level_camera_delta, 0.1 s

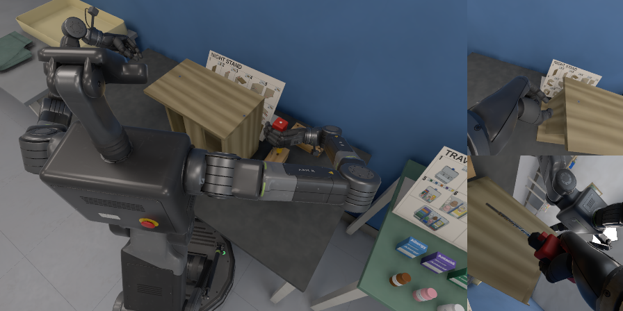R 126 751 637, -70 2 71, -71 6 -70, 0, tips 17 40 119, 21 54 123, 5 41 117, -12 46 118, -27 64 109. L -377 648 914, 72 59 -37, -27 -25 -93, 5, tips 15 -33 125, 16 -62 126, 7 -44 74, -9 -40 66, -22 -39 59. Base. Camera 1050, 0 83 56, 100 0 0

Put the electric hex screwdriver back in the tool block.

R500542500499500499500t502534479i499477490m500498499r500499500l502498500 L500500500500500500501t500500500i500500499m500500500r500500500l500500500 B500500500
